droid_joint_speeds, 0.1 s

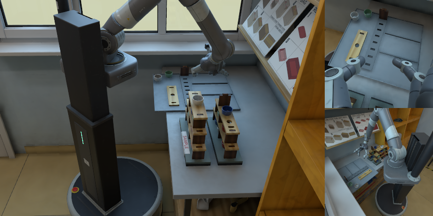R joints 60 39 11 108 17 66 -66, 468 -252 209, 30 56 -77, 88 -48 -1, 67, tips 0 -46 175, 30 124 157, 0 44 178, -30 125 157. Torso joints 861. Base. Camera -738 -1117 1015, 59 57 -58, 70 -71 1

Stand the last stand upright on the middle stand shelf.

[-0.22, 0.10, 0.21, 0.32, 0.71, -0.72, 0.15, 0.56, 0.000, 0.000, 0.000, 0.000, 0.000, 0.000, 0.000, 0.000, 0.000, 0.000, 0.000, 0.000, 0.000, 0.000, 0.000, 0.00]
